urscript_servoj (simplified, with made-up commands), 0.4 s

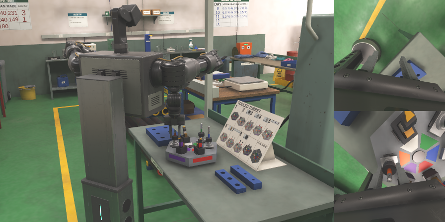R joints 94 7 -126 125 -58 -17 -1, 351 -111 121, 1 0 -100, 40 -92 0, 34. L joints 108 55 -120 110 -73 5 -142, 469 401 232, 0 0 -100, 96 -27 0, 58. Torso joints 898. Base. Camera -1162 -922 751, 84 48 -27, 49 -87 -2
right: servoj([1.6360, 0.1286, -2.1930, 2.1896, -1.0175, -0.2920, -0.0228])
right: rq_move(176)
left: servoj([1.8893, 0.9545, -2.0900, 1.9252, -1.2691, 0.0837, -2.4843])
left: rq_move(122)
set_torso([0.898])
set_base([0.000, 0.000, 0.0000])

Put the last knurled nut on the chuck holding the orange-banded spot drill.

right: servoj([1.6147, 0.1404, -2.1716, 2.1885, -1.0414, -0.3027, 0.9212])
right: rq_move(199)
left: servoj([1.8851, 0.9560, -2.0825, 1.9241, -1.2739, 0.0830, -2.4858])
